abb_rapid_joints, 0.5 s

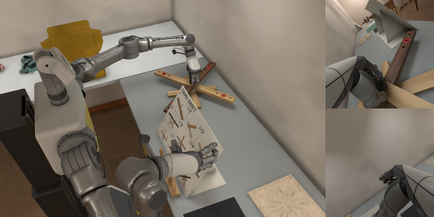R joints 12 63 55 129 -95 91 -93, 423 -370 456, 53 73 -43, 81 -59 0, 104, tips 9 -10 133, 25 112 135, 7 113 135, -11 113 131. L joints 69 51 -59 51 119 -81 -80, 738 344 87, 1 -1 -100, -1 100 -1, 23, tips 15 -31 133, 26 -71 135, 6 -69 135, -11 -46 60. Torso joints 686. Base. Camera 193 -866 1125, 20 70 -69, 94 -33 -6
T_ROB_R: MoveAbsJ [12.4,63.0,55.2,129.2,-94.9,91.4,-92.7], vmax, fine, tool0;
T_ROB_R: g_MoveTo 103.7;
T_ROB_R: Set_thumb [8.8,-10.0,133.1];
T_ROB_R: Set_index [24.9,112.3,134.9];
T_ROB_R: Set_middle [6.5,112.7,135.3];
T_ROB_R: Set_ring [-11.4,113.1,131.3];
T_ROB_L: MoveAbsJ [68.9,50.7,-59.4,51.2,118.6,-80.9,-80.5], vmax, fine, tool0;
T_ROB_L: g_MoveTo 22.8;
T_ROB_L: Set_thumb [15.5,-31.3,133.4];
T_ROB_L: Set_index [26.1,-71.4,135.3];
T_ROB_L: Set_middle [5.7,-69.3,134.8];
T_ROB_L: Set_ring [-10.9,-45.8,60.3];
Set_torso [685.6];
Set_base [0.0,0.0,0.0];

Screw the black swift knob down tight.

T_ROB_L: MoveAbsJ [68.8,51.5,-59.7,52.8,118.3,-79.8,-78.2], vmax, fine, tool0;
T_ROB_L: g_MoveTo 25.1;
T_ROB_L: Set_thumb [15.3,-29.7,133.1];
T_ROB_L: Set_index [26.2,-72.1,135.4];
T_ROB_L: Set_middle [5.7,-70.3,134.8];
T_ROB_L: Set_ring [-10.8,-45.4,60.6];
